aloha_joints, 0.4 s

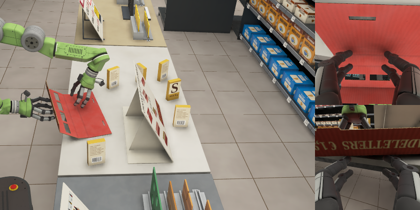R joints -78 -36 35 74 74 87 -10, 371 20 825, 97 3 -23, 3 -100 0, 72, tips 19 -44 146, 18 44 147, -18 44 146, -18 -44 147. L joints -13 29 38 15 135 137 -126, 503 69 830, -45 -1 -90, 3 -100 0, 71, tips 19 45 147, 18 -42 148, -18 -44 147, -18 43 147. Torso joints 731. Base. Camera 250 -1498 1864, 34 76 -55, 93 -34 9
[-0.233, 0.509, 0.655, 0.261, 2.358, 2.385, -2.198, 0.56, 0.019, 0.045, 0.147, 0.018, -0.042, 0.148, -0.018, -0.044, 0.147, -0.018, 0.043, 0.147, -1.360, -0.624, 0.604, 1.283, 1.288, 1.514, -0.183, 0.57, 0.019, -0.044, 0.146, 0.018, 0.044, 0.147, -0.018, 0.044, 0.146, -0.018, -0.044, 0.147, 0.731, 0.000, 0.000, 0.000]

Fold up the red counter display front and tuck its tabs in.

[-0.218, 0.734, 0.360, 0.304, 2.455, 2.206, -2.104, 0.57, 0.018, 0.044, 0.146, 0.018, -0.044, 0.147, -0.018, -0.044, 0.147, -0.018, 0.044, 0.147, -1.365, -0.624, 0.604, 1.281, 1.292, 1.519, -0.184, 0.57, 0.018, -0.044, 0.147, 0.018, 0.044, 0.147, -0.018, 0.044, 0.146, -0.018, -0.044, 0.147, 0.731, 0.000, 0.000, 0.000]
